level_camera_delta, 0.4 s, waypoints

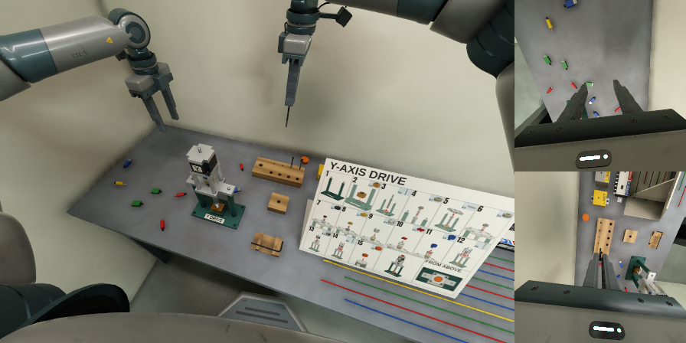R 95 293 513, 0 100 0, -30 0 -95, 7. L -300 391 543, 0 100 -1, 31 1 95, 60. Base. Head 9 50. Camera 1397, 0 77 64, 100 0 0

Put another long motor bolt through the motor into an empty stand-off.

R456399466500500500499 L501500499500499500500 B500500500 E500499
